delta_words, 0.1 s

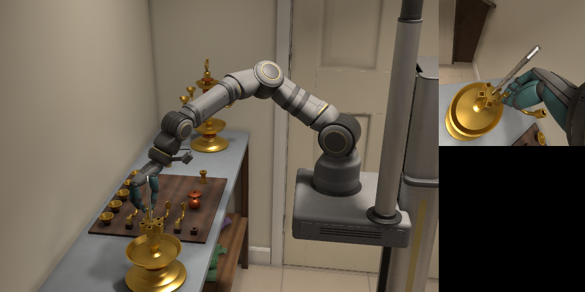R -197 655 1079, 5 99 -15, -89 -2 -45, 6, tips 13 29 105, 19 48 106, 4 47 105. Base. Camera 857, -1 42 91, 100 2 0

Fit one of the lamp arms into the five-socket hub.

R left 1 down 8 away 1 close 6t504520492i498486494m500493497 B500500500
